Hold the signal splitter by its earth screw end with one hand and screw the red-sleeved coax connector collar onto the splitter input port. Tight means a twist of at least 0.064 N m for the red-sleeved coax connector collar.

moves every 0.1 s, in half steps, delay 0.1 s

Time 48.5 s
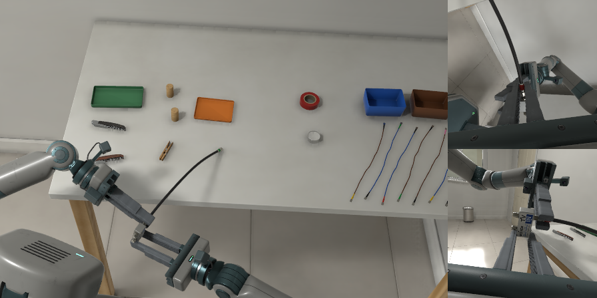C552 R458821424413510548548501587024e588810345 L468810428582534454530406484011e341796415

L494500501510500517500
L496502499525500545500e504418547
L497506498539502572500e528384571
L496508499553500591500
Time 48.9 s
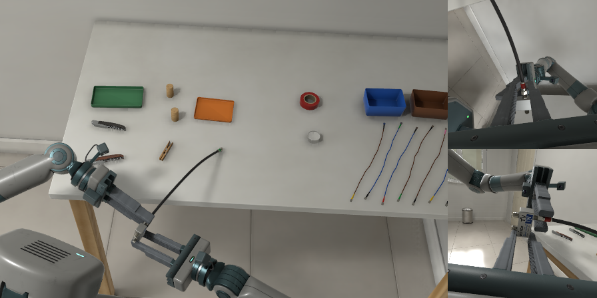C552 R459821424413508549549501587024e588810345 L468811428581537455533407483024e340795415

L493508503561500604500
L490504507563500608500
L487502508563500611500
L484500508563500611500
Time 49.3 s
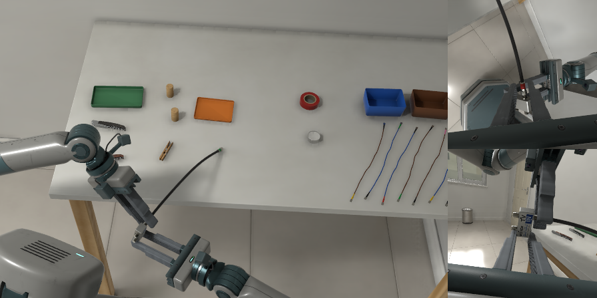C552 R459821424413508549549501587024e588811345 L467812428547584473574446459024e353767431

L484498508563500611500
L485494507560500606500e753368486
L488492504551500590500e730386462
L490492500541500571500e684418454
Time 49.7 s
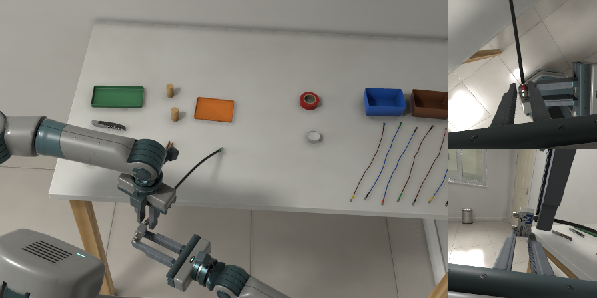C552 R459821424413508549549501587024e588811345 L465813430479597511585523453024e400734434

L491494499526500543500e616452465
L494496498510500517485
L497500498492500487500
L500502497477500459500
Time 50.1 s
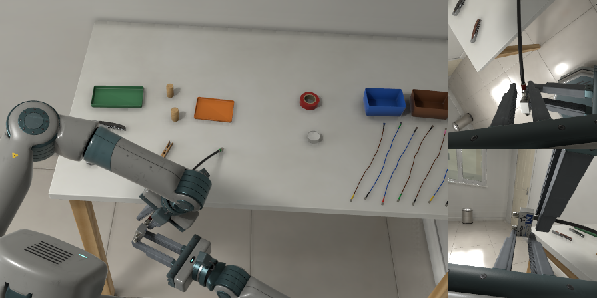C552 R459821424413508549549501587024e588811345 L465812430457587524576549458012e414728430

L502504494463500432497
L506502492450500411500
L507500490443500398497
L510496490438500390497e254660490
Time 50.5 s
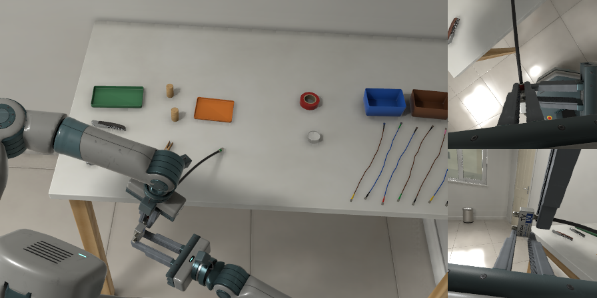C552 R459822424413509548549501587024e588811345 L465813430485599508586517452011e391733436

L510494490437500389500e274688459
L510490490438500387500e311710432
L507490493442498392500e354708416
L505488496444498396500e398702405
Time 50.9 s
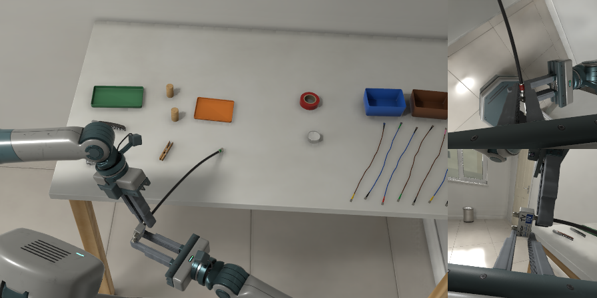C552 R458822424413510548548501587024e588810345 L467812429545585473574447459011e353762431

L501488498452496409500
L500490500460496425500
L496492502473496449500
L496496502485498472512
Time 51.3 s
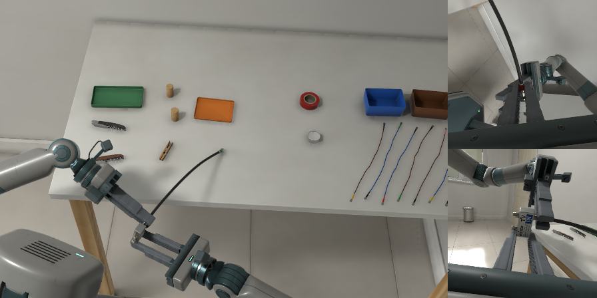C552 R458821424413510548548501587024e588810345 L468810428580539455534408482011e341793417

L494498501502500501500
L494502501518500527500
L496504499532500555500e509402556
L496506499543500577500e536368577
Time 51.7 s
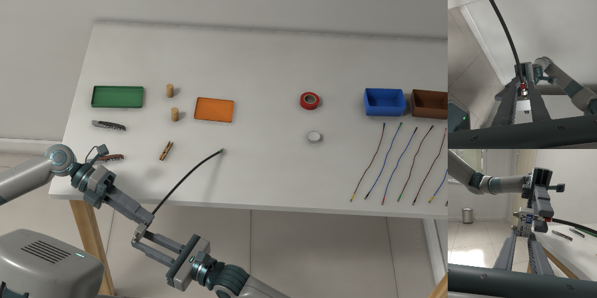C552 R459821424413508549549501587024e588810345 L468810428583532454529405485023e340797414

L494506501553500594500
L491506506558500605500
L488504506562500610500
L486502510563500611500
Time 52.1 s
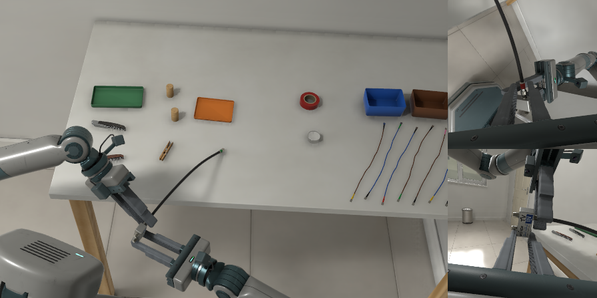C552 R459821424413508549549501587024e588811345 L468812428555577468567436463023e349772428

L485500507563500611500
L484496508564500610500
L487494505559500601500
L489492502550500585500e718402459
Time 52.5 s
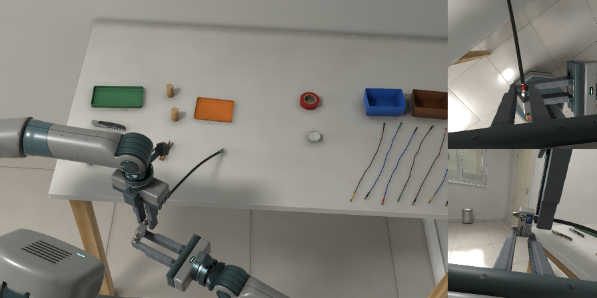C552 R459821424413508549549501587024e588811345 L466813430497600501587503452023e383742437

L491492499535500562500e664424455
L491494499521500537500e600448466
L494496498504500508486
L498500496488500479500
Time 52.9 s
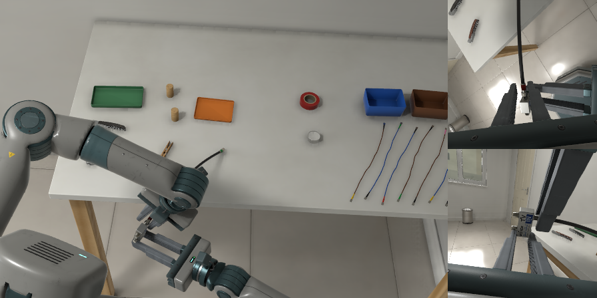C552 R459821424413508549549501587024e588811345 L464812430458587523577548458023e413727430

L501502496473500451496
L505504493459500427500
L506502492449500410496
L509498491441500397500e250628514
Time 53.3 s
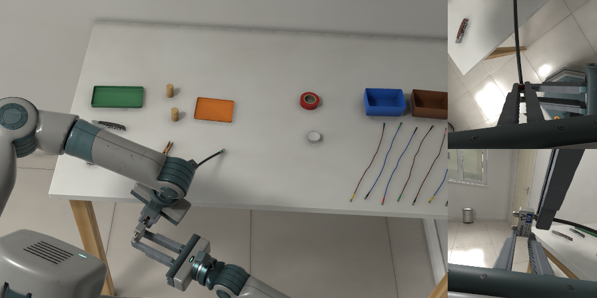C552 R459821424413509548549501587024e588811345 L465812430476596513584528454011e399730434

L509496491439500393500
L510492490437500389500
L509490491438500390500
L507488493442498392500e360710413
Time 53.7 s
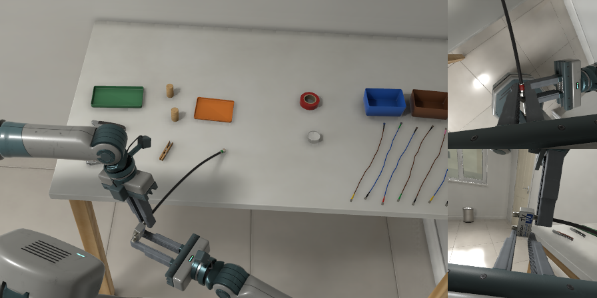C552 R458821424413509548549501587024e588811345 L467812429534592480580461456011e359754434

L503488495445498397500e406702404
L501488498454496413500e447676409
L499490502462496429500e483658417
L496494502476496454500e500610441
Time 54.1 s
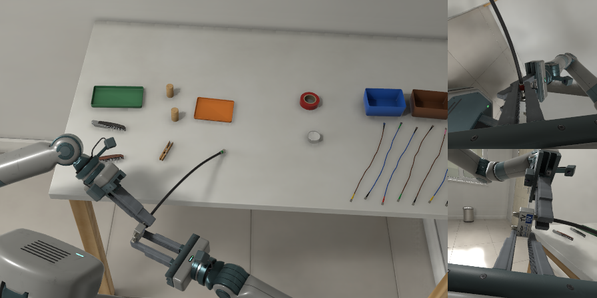C552 R458821424413510548549501587024e588810345 L468811428576548456542412477011e341787420

L496496502487498474500
hold
hold
hold
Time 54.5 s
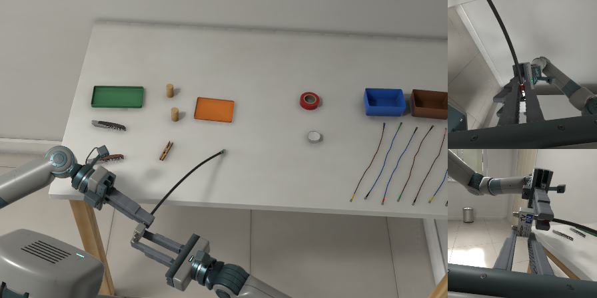C552 R458821424413509548549501587024e588810345 L469810428584526453523403488011e341801412

L493500503
L493500503502498501512
L493502503508498516500
L493502500520500534500
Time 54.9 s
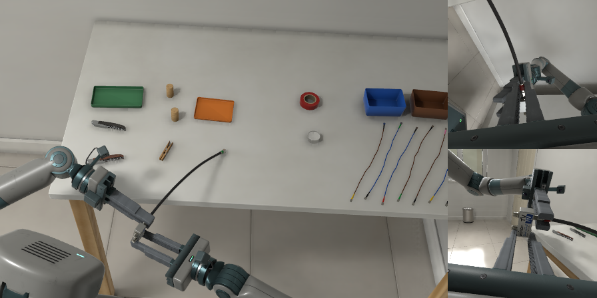C552 R458821424413509548549501587024e588811345 L469810428584526453523403488020e341801412

L494504498535502562500e518398562
L494506498547502585500e546360584
L493506503556500601500
L491504506563498608500
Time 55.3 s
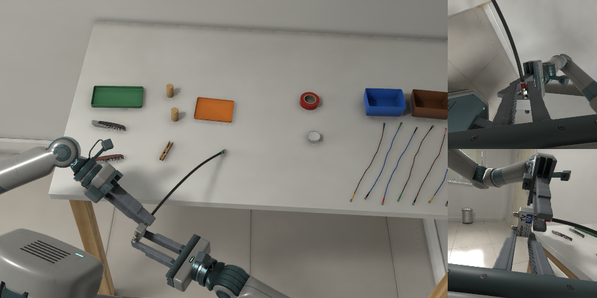C552 R459821424413508549549501587024e588810344 L468811428572555459549417474023e343787420

L489504509564498610500
L487502508565500612500
L484500508563500611500
L485494507562500610500
